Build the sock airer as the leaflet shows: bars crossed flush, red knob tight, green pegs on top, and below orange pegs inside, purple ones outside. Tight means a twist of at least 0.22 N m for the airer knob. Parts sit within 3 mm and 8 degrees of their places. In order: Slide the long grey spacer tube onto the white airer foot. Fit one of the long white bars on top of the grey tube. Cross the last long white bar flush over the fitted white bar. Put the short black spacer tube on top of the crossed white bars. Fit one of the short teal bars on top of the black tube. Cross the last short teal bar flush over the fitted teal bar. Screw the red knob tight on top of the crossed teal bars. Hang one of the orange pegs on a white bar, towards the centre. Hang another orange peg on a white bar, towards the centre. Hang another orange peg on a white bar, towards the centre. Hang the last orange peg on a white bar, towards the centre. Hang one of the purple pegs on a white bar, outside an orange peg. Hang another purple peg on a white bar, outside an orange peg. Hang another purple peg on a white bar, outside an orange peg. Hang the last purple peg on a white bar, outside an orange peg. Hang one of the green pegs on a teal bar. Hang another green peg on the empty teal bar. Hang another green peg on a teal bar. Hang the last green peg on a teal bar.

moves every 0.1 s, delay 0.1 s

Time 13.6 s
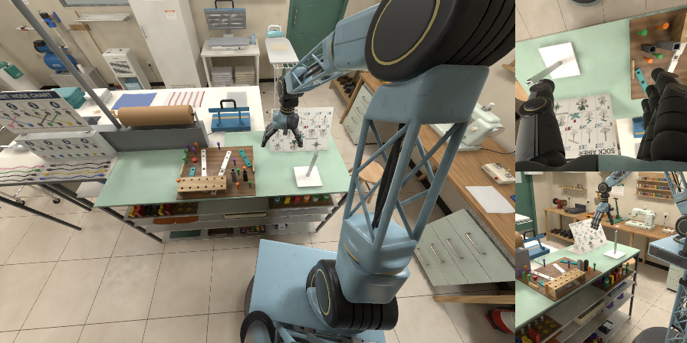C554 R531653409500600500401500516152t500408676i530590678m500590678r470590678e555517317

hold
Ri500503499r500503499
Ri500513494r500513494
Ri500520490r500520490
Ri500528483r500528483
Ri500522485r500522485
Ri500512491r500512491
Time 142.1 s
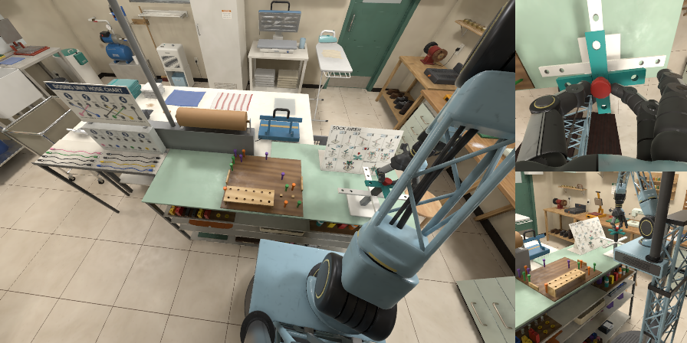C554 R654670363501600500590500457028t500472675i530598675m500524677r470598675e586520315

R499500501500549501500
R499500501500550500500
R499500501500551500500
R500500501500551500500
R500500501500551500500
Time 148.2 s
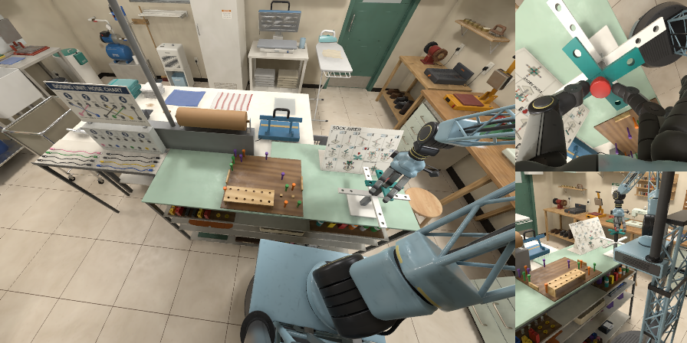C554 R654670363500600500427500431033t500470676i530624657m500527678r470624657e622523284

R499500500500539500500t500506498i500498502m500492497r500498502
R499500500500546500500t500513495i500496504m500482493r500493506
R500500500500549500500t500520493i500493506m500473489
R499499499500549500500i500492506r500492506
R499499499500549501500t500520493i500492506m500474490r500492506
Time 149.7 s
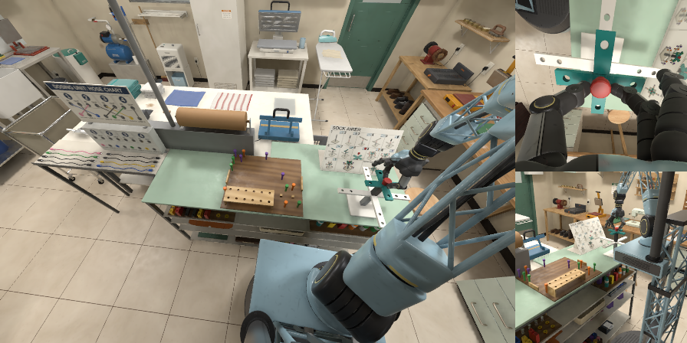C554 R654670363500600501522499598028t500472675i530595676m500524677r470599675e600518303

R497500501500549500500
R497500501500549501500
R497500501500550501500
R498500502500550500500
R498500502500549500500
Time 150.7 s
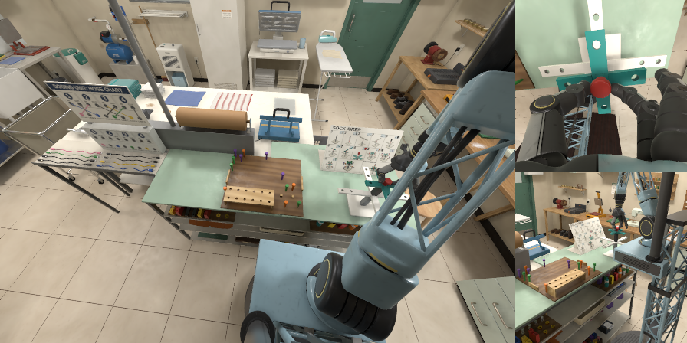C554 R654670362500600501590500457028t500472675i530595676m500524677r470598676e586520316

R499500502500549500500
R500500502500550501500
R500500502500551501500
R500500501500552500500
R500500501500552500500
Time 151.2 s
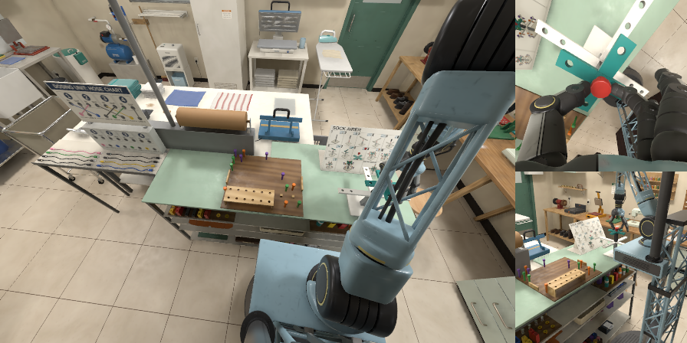C554 R654670363500600500521501402028t500472675i530595676m500524677r470598676e577523324

R500500501500548500500e486508515
R501500500500541500500
R501500500500529500500
R500500500500515500500
hold
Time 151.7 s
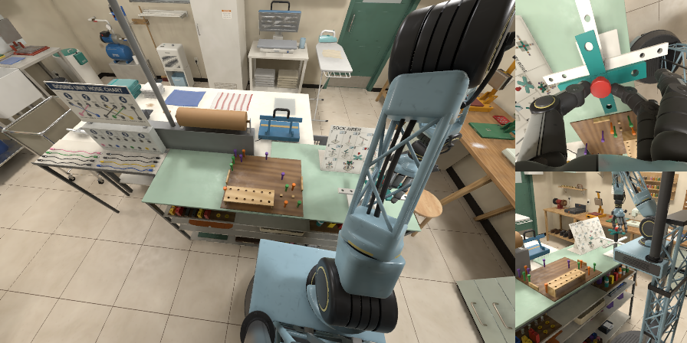C554 R654670363500600500452500412028t500472675i530595676m500524677r470598676e572527330

hold
Rt500515495m500478492r500499500
R501500499500499500500t500506499m500491498
Rt500499500m500500501r500501500
R500500499500497500500m500501500r500501500
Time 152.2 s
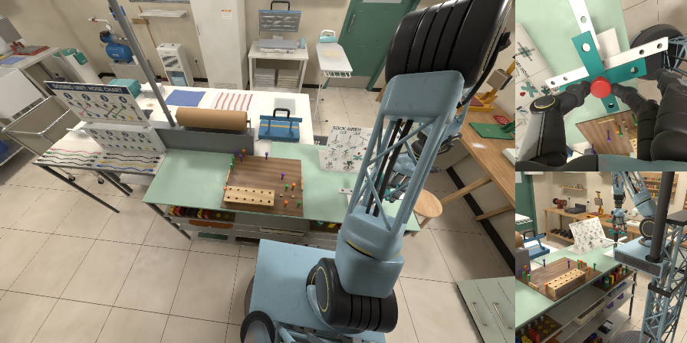C554 R654670363500600500451500413030t500471676i530595676m500525678r470597676e572527330

R500500499500485499500
R501501500500472499500t500500499m500501499
R501500500500461500500t500498500m500502500
R501500500500454500500t500495500i500508496m500505500r500507496
R500500500501451500500t500495500i500517491m500506500r500515491
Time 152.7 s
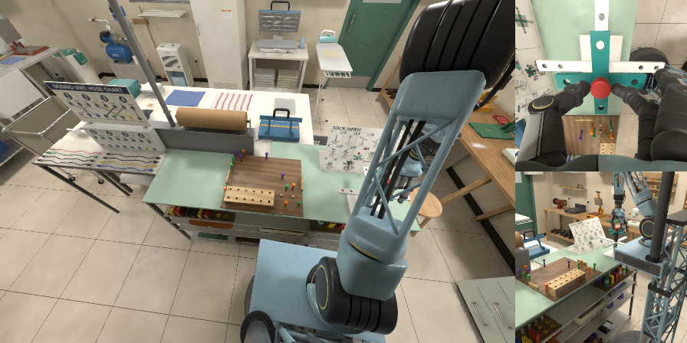C554 R654671363500600500503500400036t500469676i530596676m500528678r470599675e577524325

R500499500501451500500t500497500i500520488m500504500r500520487
R500499500500451500500i500519487r500518487
R500499500500451500500r500512490
R500500500500451500500i500509492r500508494
R500500500500451500500
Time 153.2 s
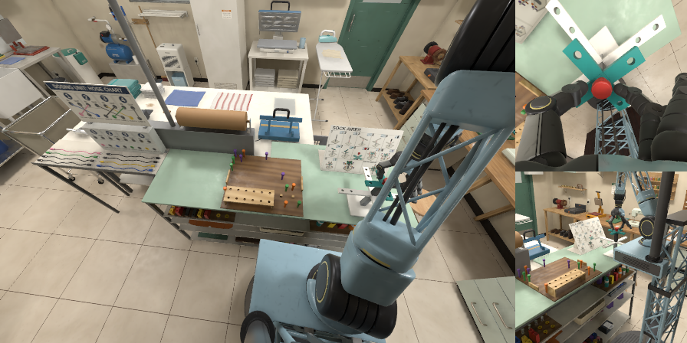C554 R654670363500600500580500440043t500466676i530621660m500532678r470622659e585521317

R500500500500451500500i500504497r500503498
R500500501500451500500
R500500500500451500500
R500499500500450500500
R500499500500450501500
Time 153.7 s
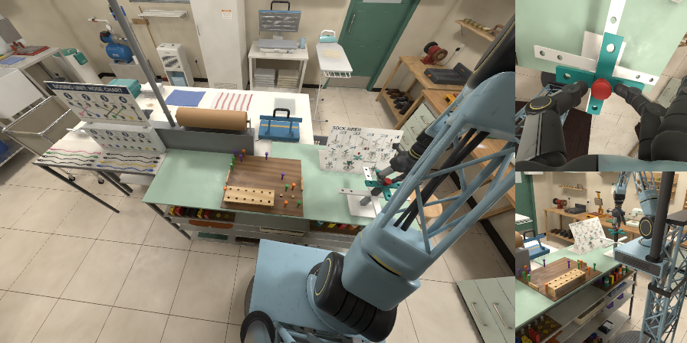C554 R654670363501600500597499526043t500466676i530625657m500532678r470625657e592519310

R500499500500451501500
R500500500500451500500
R500500500501451500500
R499500500501451500500
R500500500500451500500
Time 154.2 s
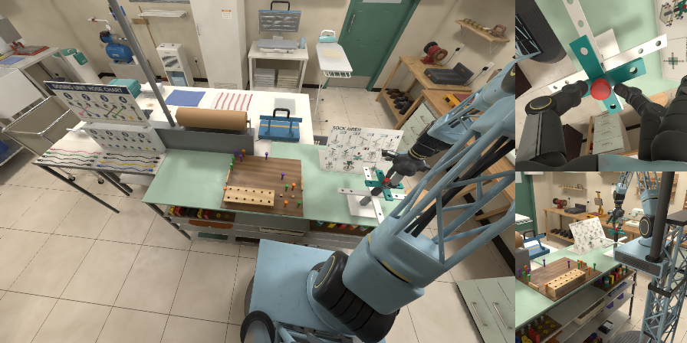C554 R654670363500600501539499592043t500466676i530625657m500532678r470625657e599518304

R500500500500451500500
R499500500500451500500
R499500500500451500500
R500500500500451500500
R500500500500452500500
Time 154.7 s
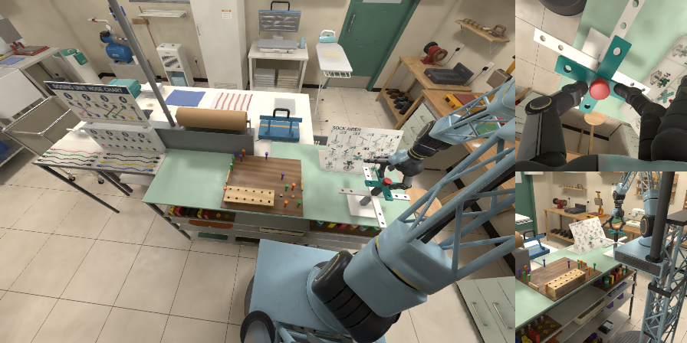C554 R654670363500600500452500588043t500466676i530625657m500532678r470625657e606519298

R500500499500457500500
R499499499500464500500
R499500500501479500500
R500500501501492500500
R500500500500499500500
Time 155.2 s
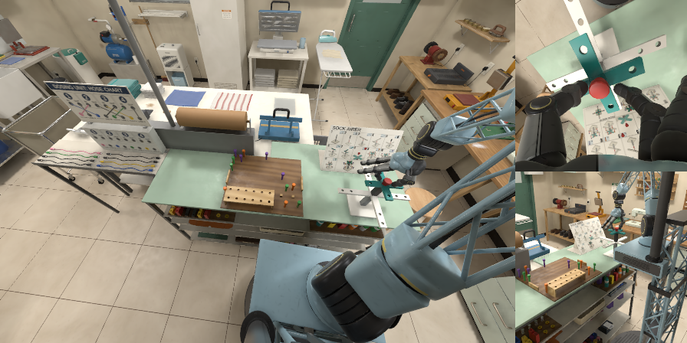C554 R654670363500600501414500552043t500466676i530625657m500532678r470625657e610519294

hold
R500500500t500501500
Rt500505500m500496500
R500500500500501500500
Rt500505500
R499500500500502500500t500499500m500496501
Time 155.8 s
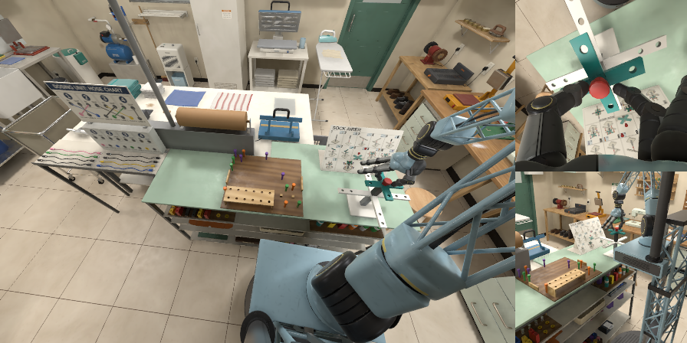C554 R654670363500600500415500553037t500469676i530625657m500529678r470625657e610519294

R499500500500513500500t500499500m500496501
R499500500500526500500m500496500
R500500501500538501500t500507498i500499501m500493497r500499501
R501500500500546501500t500516495i500496504m500481492r500496503
R501500500500550500500t500526491i500493506m500468485r500493506
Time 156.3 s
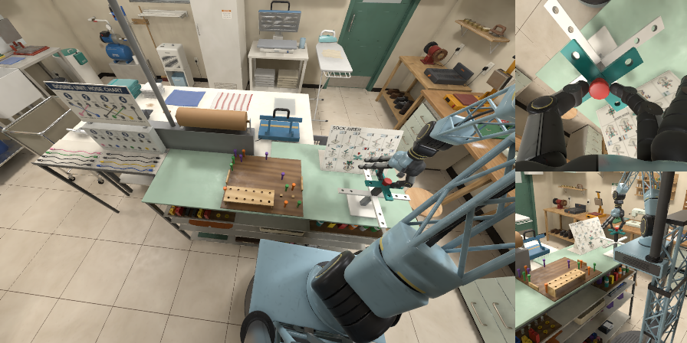C554 R654670363500600501444499583031t500469676i530624657m500523677r470624657e607519298

R500499500500550500500t500528489i500492507m500464482r500492506
R500499500500550500500i500492506m500463482r500492506
R500499500500550500500i500492506r500492506
R499499500499550500500i500492506r500492505
R499499500499550500500i500492505r500492505
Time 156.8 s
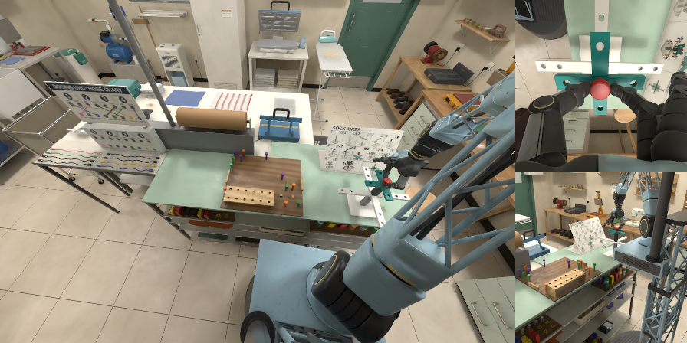C554 R654671363500600501532499595028t500472675i530613667m500523677r470613667e599519304

R499499500500548500500r500492505e489500509
R499499500500544500500i500497502r500492505
R499499500500539500500i500495503r500492505
R499499500500535500500
R498499500500530501500i500497501r500496502
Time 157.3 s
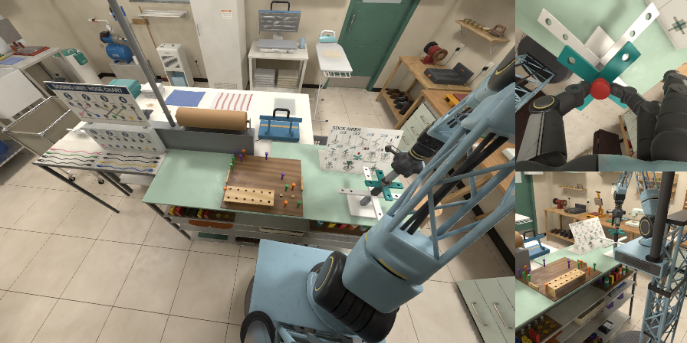C554 R654671363501600501590499543028t500472675i530604672m500523677r470601674e593519309

R498499500500526501500t500526490i500498501m500462482
R499499500499522500500i500498501
R498499500499518500500i500496502r500498500
R498499500500510501500
Rt500525490m500463482r500498501
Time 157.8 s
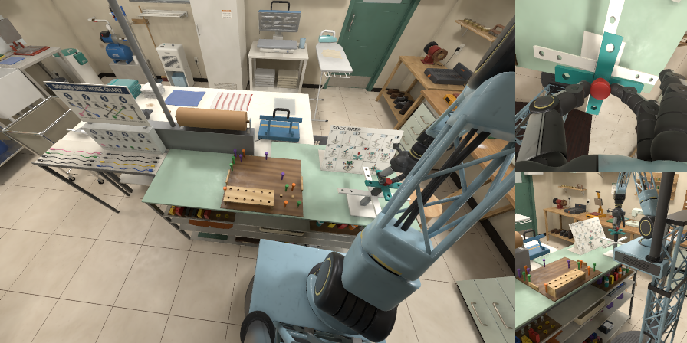C554 R654671363501600500600499502028t500472675i530599675m500524677r470596676e591519312

Ri500498501m500464483
Rt500524491
R498500500500501500500
R499500500500510500500i500499500m500465484r500499500
R499499500500521501500
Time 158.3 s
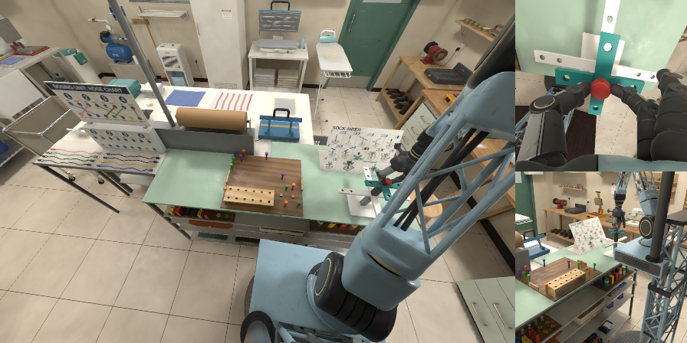C554 R654671363501600501600499499028t500472675i530597676m500524677r470595676e590519312

R499500500500528501500
R499500500500529501500t500523491i500498501m500466484
R499500500499529500500m500466485
R499500500499529500500m500467485
R499500500500529501500i500499500
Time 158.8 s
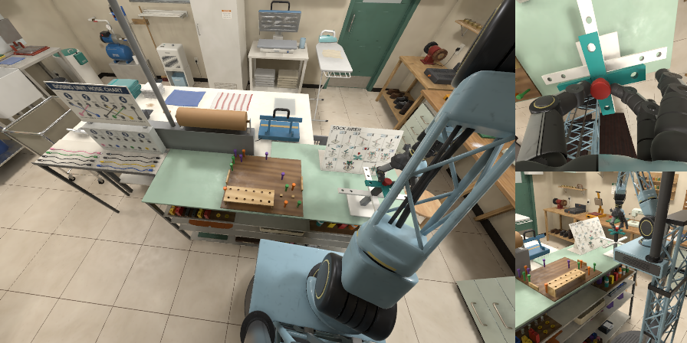C554 R654671363501600500587499451028t500472675i530595676m500524677r470594676e585521317

R499500500500529501500
R499500500500529500500
R499500500500529500500m500466484
R500500500500528500500
R500500500500526500500
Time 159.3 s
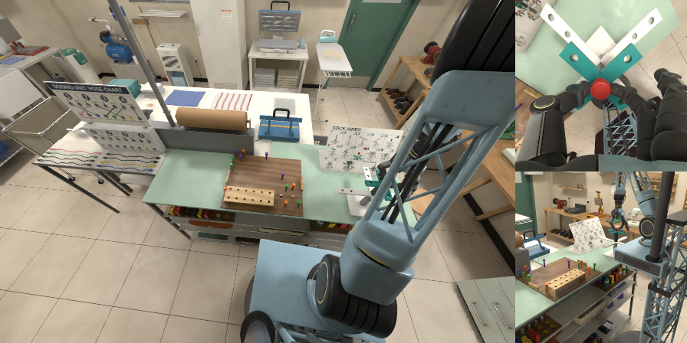C554 R655671363501600500551500414028t500472675i530594676m500524677r470594676e581522321

R499500500500522500500
R499500500500519500500
R500500500500513500500
hold
hold
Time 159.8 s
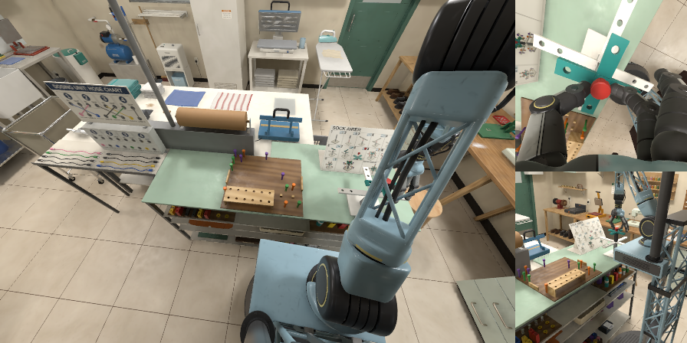C554 R654671363501600499521499402028t500472675i530594676m500524677r470594676e578523324

hold
R500500500500506500500
R500500500500513500500
R499500500500517500500
R499500500500518500500
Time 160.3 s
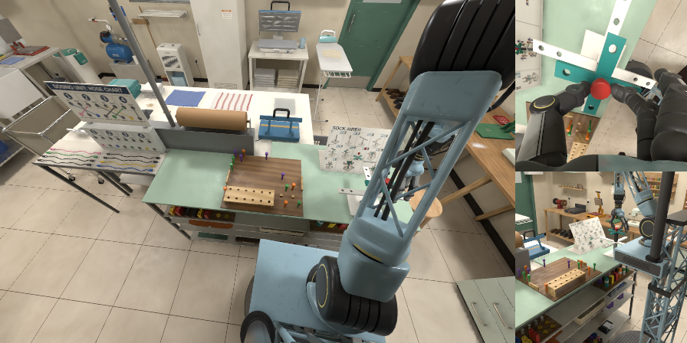C554 R654671363501600499510499401028t500472675i530594676m500524677r470594676e577524325

R500500500500518500500
R500500500501518500500
R500500500501518500500
R500500500500518500500
R500500501500518500500
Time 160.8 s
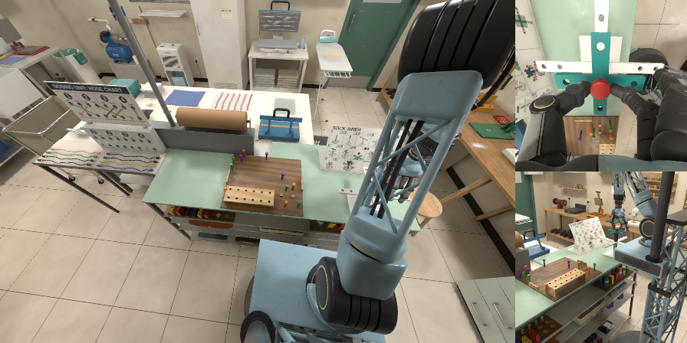C554 R654671363500600500479500402028t500472675i530594676m500524677r470594676e574526329

R500500501500518499500
R500500500501513500500m500467485
R500500500500507500500
Rm500466484
hold
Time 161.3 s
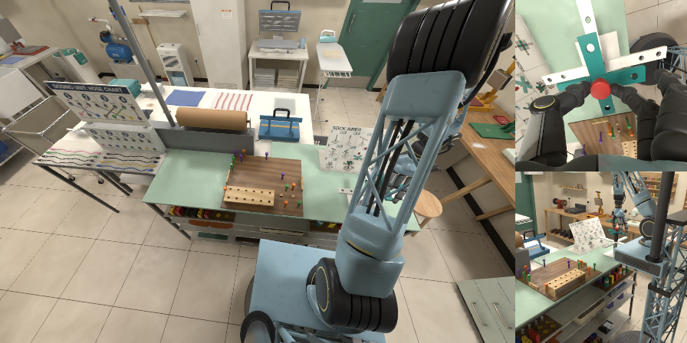C554 R654671363500600499459499409028t500472675i530594676m500524677r470594676e572527331

Rt500520493m500469487
Rt500509497m500485495
R500500500501500500500t500499500m500500501
Rm500501500
R500500501500501500500
R500494501t500499500
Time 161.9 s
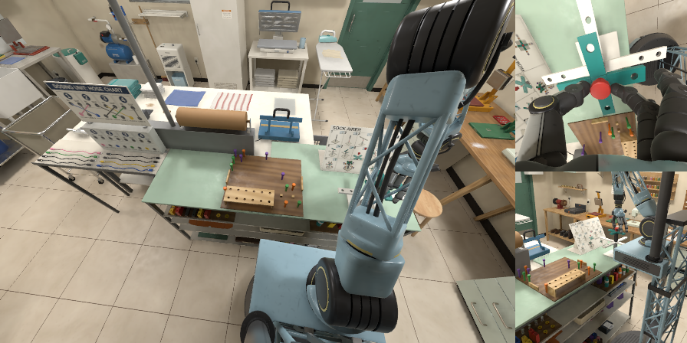C554 R654671363500600500460500408032t500470676i530594676m500526678r470594676e572527330

R499485500500501500500t500498500m500501500
R499479500t500494500i500506497m500505500r500506497
R500479500t500495500i500516491m500507500r500516491
R501486500i500517491r500517491
Ri500516490r500516490
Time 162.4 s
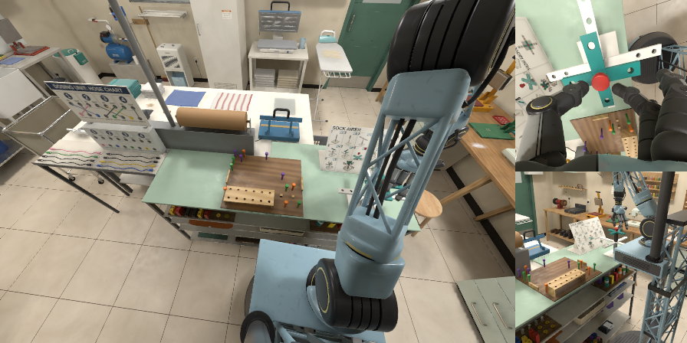C554 R654662363501600500459500409042t500466676i530604672m500531678r470604672e569523326

R499499500500500500500t500499500i500513491r500514490
Ri500512491r500512490
Ri500509493r500509493
Ri500506495
R497501500500499500500t500497500m500503500r500503498
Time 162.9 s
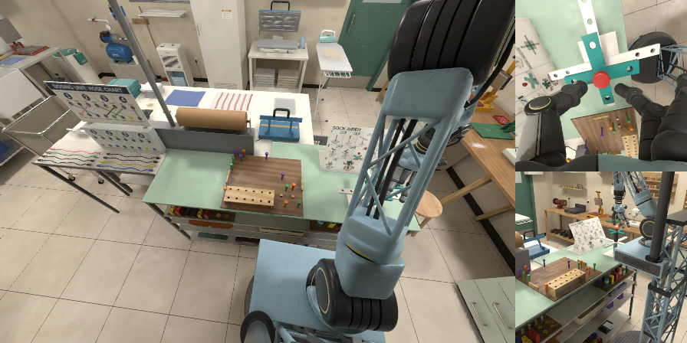C554 R654662363501600500459500409045t500465676i530622659m500533678r470623658e569523326

R487503501500494500500t500496500
R473506502500488500500
R458509504500481500500
R446512505500476500500
R438514506500472500500
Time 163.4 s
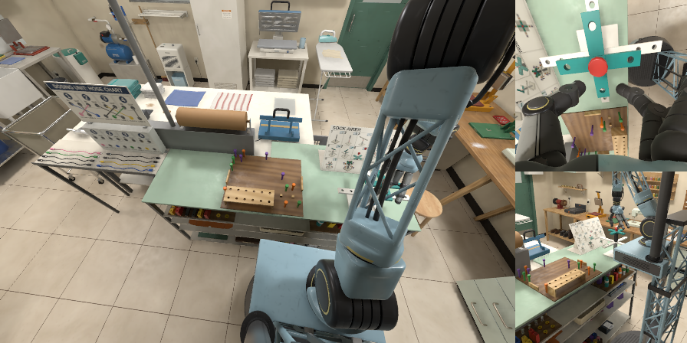C554 R641665364501600500479500402051t500461676i530624657m500536678r470625657e563519321

R435514506500470500500
R434514506499470500500
R433514507500470500500
R433515507500470500500
R433515506500470500500
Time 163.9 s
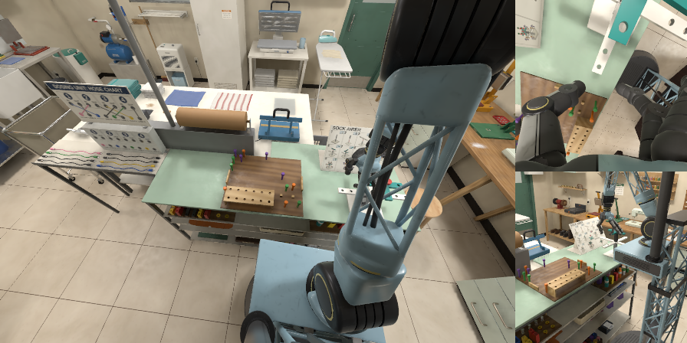C554 R607673367502600500532500405052t500461676i530624657m500536678r470625657e553515313

R434515505499470501500
R434514506500470501500
R434514507500470501500
R433515506500470501500
R433515506500470500500
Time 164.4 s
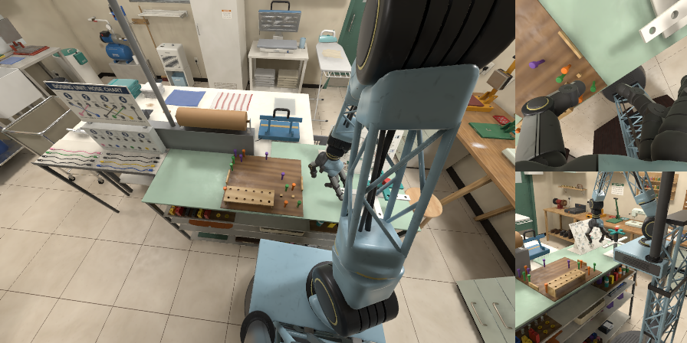C554 R572680371502600500577499436052t500461676i530624657m500536678r470625657e543515313

R434515506500470500500
R434515506500470501500
R434515506500471501500
R434515506500471501500
R434514507500470501500
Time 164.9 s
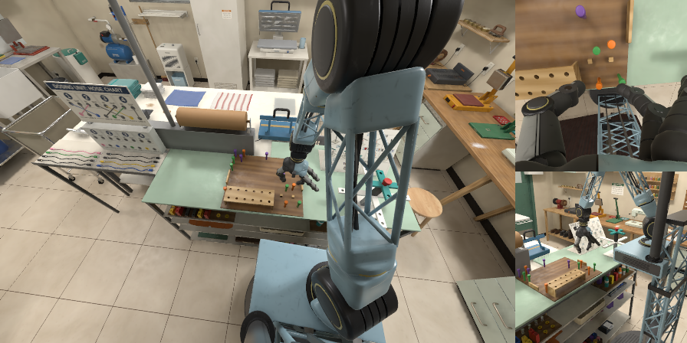C554 R537689374503600501599498486052t500461676i530624657m500536678r470625657e530520316

R434515507500470501500
R434515507500470501500
R434515506500470500500e477515511
R434514506501470500500e477517511
R435515506500470501500e475518511
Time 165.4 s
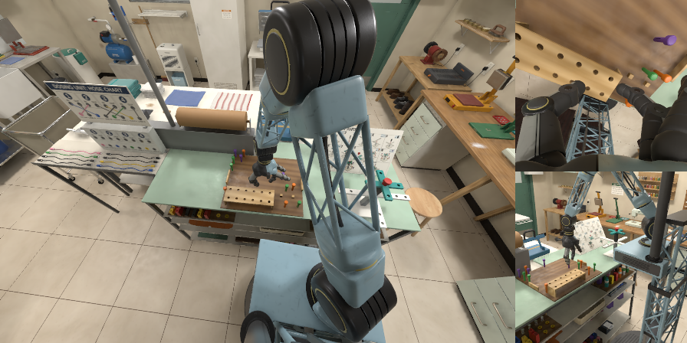C554 R503696377503600501591497540052t500461676i530624657m500536678r470625657e516528322

R435515506500470501500e474520512
R434515506500470501500
R442513506500474501500
R467507503500485501500
R490502501
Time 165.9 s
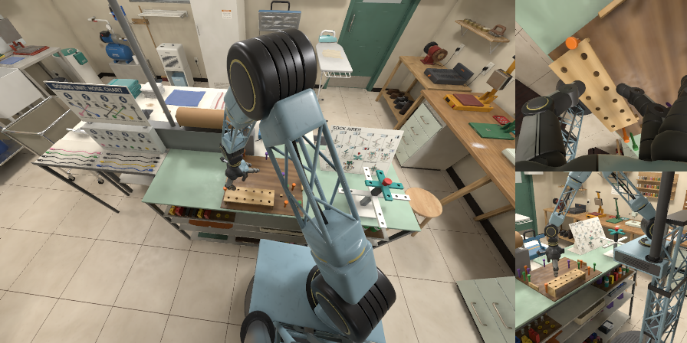C554 R471704380502600501560498580052t500461676i530624657m500536678r470625657e504538327

hold
hold
hold
R479505502500490500500
R459509504500481500500
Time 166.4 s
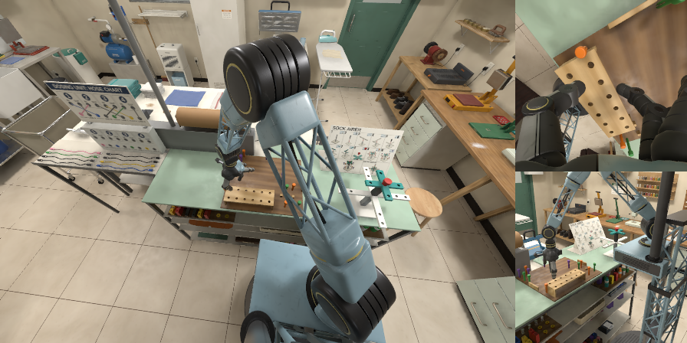C554 R470704380501600502558498581052t500461676i530624657m500536678r470625657e504539328

R457510504500482500500
R471507503500487500500
R488502501
R496500500
R499500500501500500500
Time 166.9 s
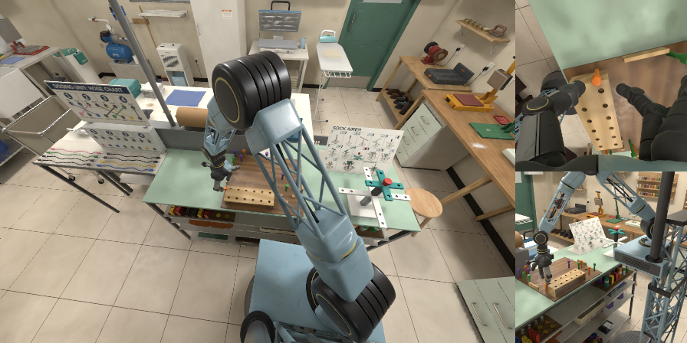C554 R454707382501600502537498593052t500461676i530624657m500536678r470625657e497544330

hold
hold
hold
hold
R500507498t500503500m500497500
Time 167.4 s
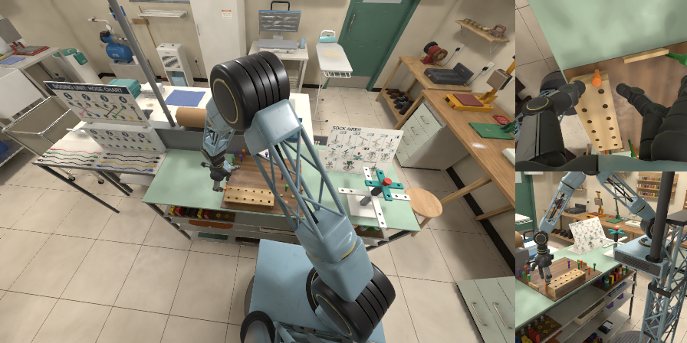C554 R454708382501600503537497593052t500461676i530624657m500536678r470625657e497544329

R501515496499500501500t500507500m500494500
R501519496t500510500m500491500
R501516497499499501500t500511500m500489500
R500509497t500512500m500489500
Rt500512500m500489500
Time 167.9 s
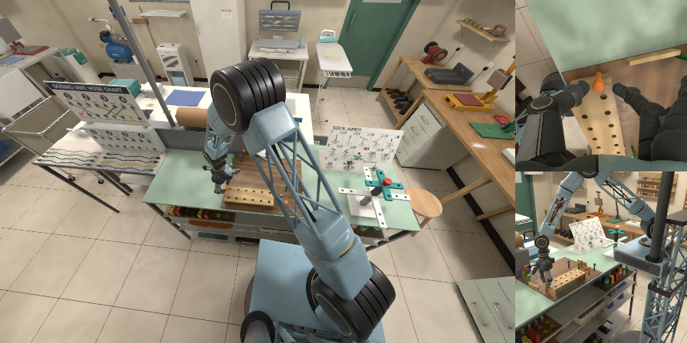C554 R454715380500600501536499593032t500471676i530624657m500527678r470625657e496548333

Rt500500499i500499501m500498499r500499501
Rt500500499i500495504m500493497r500497503
Rt500502498i500493506m500488495r500493506
Rt500505498i500492506m500485495r500491507
Rt500505498i500492506r500492507
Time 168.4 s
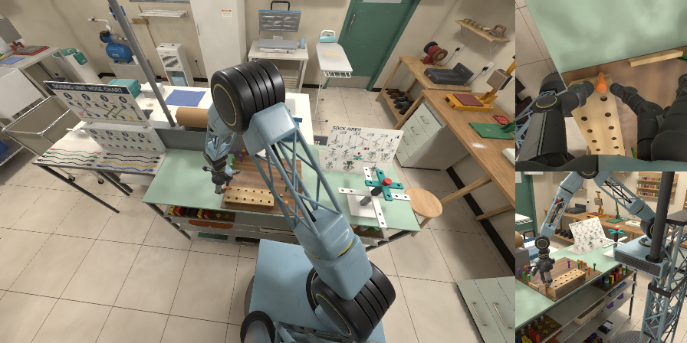C554 R454715380500600501536499593021t500477674i530619661m500522677r470620661e496548333

Ri500492506r500492506
Rt500504500i500492505m500494499r500492505
Rt500505499i500492505m500492498r500492505
Ri500492505r500492505
Rt500506499i500492505m500490497r500492505
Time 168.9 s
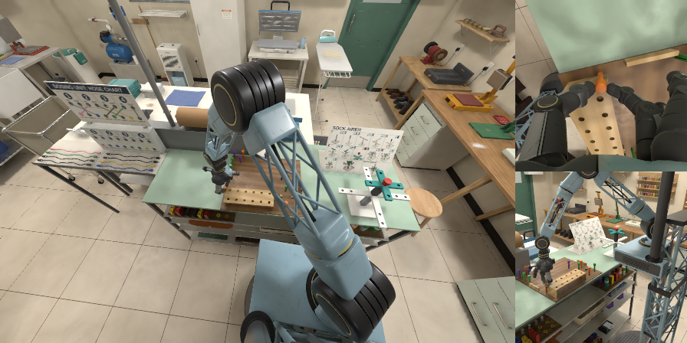C554 R454715380500600501536499593016t500479674i530607669m500518676r470608670e496548333

Ri500492505m500489497r500492504
Ri500491504m500488496
Rt500507498m500487496r500496502
Ri500496502r500495502
Rm500486495
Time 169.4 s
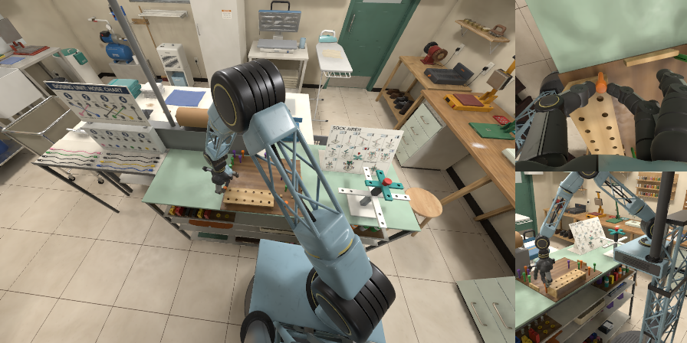C554 R454715380500600501536499593015t500480675i530595676m500518677r470598675e496548333

Rt500508497
Ri500499500
hold
hold
hold
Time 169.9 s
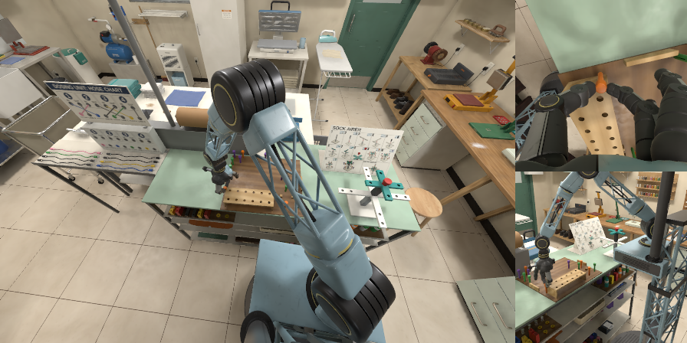C554 R454715380500600501536499593014t500480675i530594676m500518677r470594676e496548333

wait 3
R500499500
R500498500
R500497500
hold
R501498500
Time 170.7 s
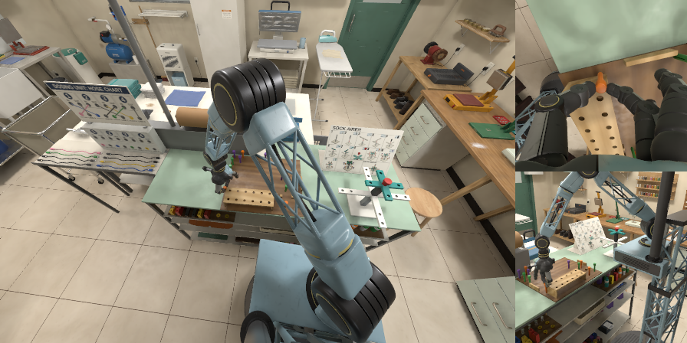C554 R454714380500600501536499593014t500480675i530594676m500518677r470594676e496548332

R501498500
hold
hold
R500500500
R500498500
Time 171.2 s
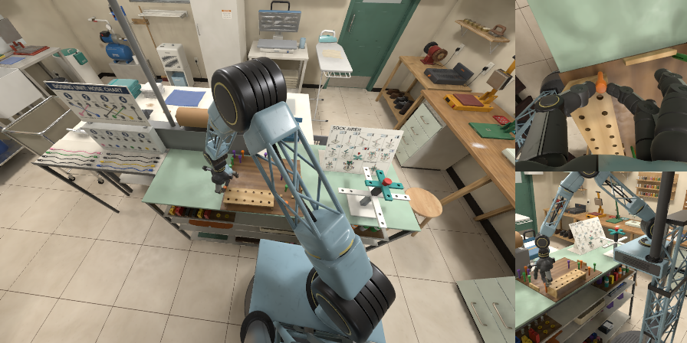C554 R454714380500600501536499593014t500480675i530594676m500518677r470594676e497548332

R500489500
R500477500
R500464500
R504457500500501499500
R522461502500506499500
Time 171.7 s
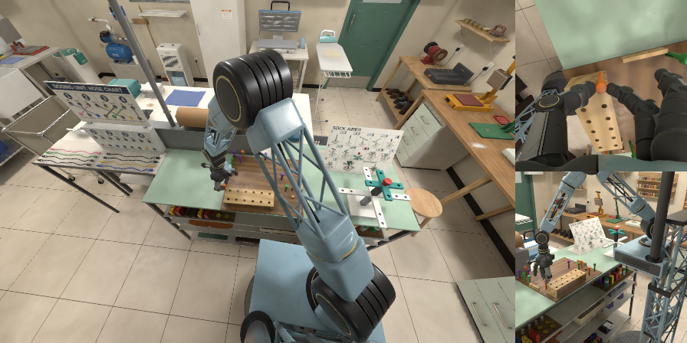C554 R454703380500600502536499593014t500480675i530594676m500518677r470594676e501539326

R542471503500511500500
R557481505499515500500
R563485506499517499500
R565487506500518499500
R565487506500518499500
